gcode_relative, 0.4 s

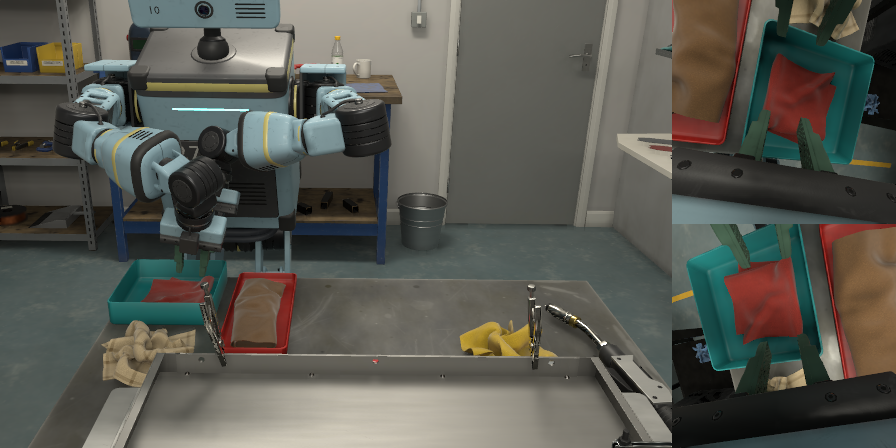R 478 16 111, -33 -18 -93, -4 98 -18, 32. L 370 14 111, 38 -16 -91, 1 -98 17, 33. Base. Camera 1644 324 659, -93 -3 -36, -3 100 1

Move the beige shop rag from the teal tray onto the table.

T1 G91 G1 X7.5 Y-0.5 Z9.6 A3.4 B0.2 C-0.4 S32.4
T2 G91 G1 X2.9 Y-0.7 Z10.2 A3.5 B-0.2 C0.0 S32.9
